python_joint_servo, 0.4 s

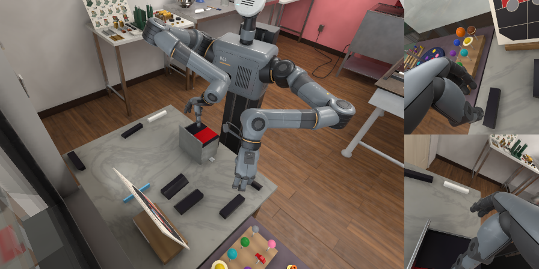R joints 109 43 -93 127 120 -99 -138, 370 -72 158, 15 -5 -99, -51 -86 -3, 96, tips 17 -12 122, 29 104 124, 6 107 124, -13 40 67. L joints 53 76 -51 119 58 -84 84, 585 260 178, -9 -10 -99, -88 -47 12, 35, tips 16 -21 124, 26 -73 124, 6 -72 125, -13 -41 67. Torso joints 672. Base. Camera 1081 378 854, -63 -35 -69, -53 84 6
right.servo_j([1.896, 0.750, -1.626, 2.214, 2.093, -1.736, -2.406])
right.gripper.move(0.096)
right.move_thumb(0.017, -0.012, 0.122)
right.move_index(0.029, 0.104, 0.124)
right.move_middle(0.006, 0.107, 0.124)
right.move_ring(-0.013, 0.040, 0.067)
left.servo_j([0.929, 1.327, -0.883, 2.083, 1.017, -1.470, 1.472])
left.gripper.move(0.035)
left.move_thumb(0.016, -0.021, 0.124)
left.move_index(0.026, -0.073, 0.124)
left.move_middle(0.006, -0.072, 0.125)
left.move_ring(-0.013, -0.041, 0.067)
torso.move(0.672)
base.move(0.000, 0.000, 0.000)

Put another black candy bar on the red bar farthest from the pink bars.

right.servo_j([1.845, 1.041, -1.698, 2.188, 2.130, -1.754, -2.473])
right.move_thumb(0.017, -0.013, 0.122)
right.move_index(0.029, 0.106, 0.124)
right.move_middle(0.006, 0.107, 0.125)
left.servo_j([0.930, 1.327, -0.884, 2.082, 1.017, -1.471, 1.471])
left.move_middle(0.006, -0.073, 0.125)
left.move_ring(-0.013, -0.040, 0.066)
